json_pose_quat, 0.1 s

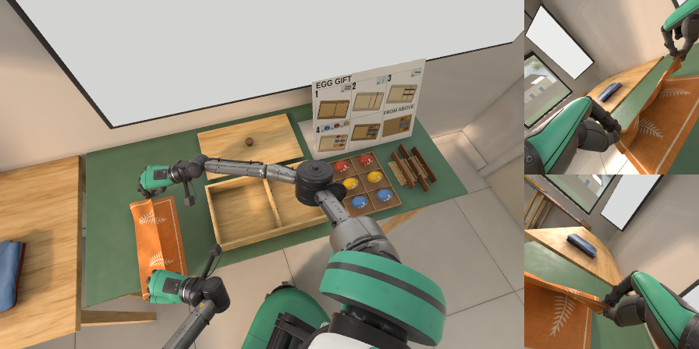R 688 -244 98, 39 24 -89, 75 48 46, 0, tips 14 36 125, 24 47 125, 9 50 127, -10 43 56, -22 42 51. L 502 -45 97, 43 12 -89, -86 -25 -45, 0, tips 14 -38 125, 25 -49 125, 7 -50 127, -10 -43 56, -22 -42 51. Base. Camera 217 -86 909, 19 -42 -89, -90 -43 1
{"right": {"position": [0.688, -0.244, 0.098], "rotation": [0.116, 0.469, 0.851, 0.205], "gripper": 0.000, "thumb": [0.014, 0.036, 0.125], "index": [0.024, 0.047, 0.125], "middle": [0.009, 0.050, 0.127], "ring": [-0.010, 0.043, 0.056], "little": [-0.022, 0.042, 0.051]}, "left": {"position": [0.502, -0.045, 0.097], "rotation": [0.183, -0.778, 0.584, -0.142], "gripper": 0.000, "thumb": [0.014, -0.038, 0.125], "index": [0.025, -0.049, 0.125], "middle": [0.007, -0.050, 0.127], "ring": [-0.010, -0.043, 0.056], "little": [-0.022, -0.042, 0.051]}, "base": [0.000, 0.000, 0.000]}

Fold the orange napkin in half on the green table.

{"right": {"position": [0.674, -0.257, 0.078], "thumb": [0.016, 0.052, 0.120], "index": [0.022, 0.041, 0.122], "middle": [0.006, 0.041, 0.122], "ring": [-0.010, 0.044, 0.055], "little": [-0.021, 0.041, 0.051]}, "left": {"position": [0.488, -0.058, 0.076], "thumb": [0.016, -0.054, 0.120], "index": [0.022, -0.041, 0.123], "middle": [0.005, -0.041, 0.122], "ring": [-0.010, -0.044, 0.055], "little": [-0.021, -0.041, 0.052]}}
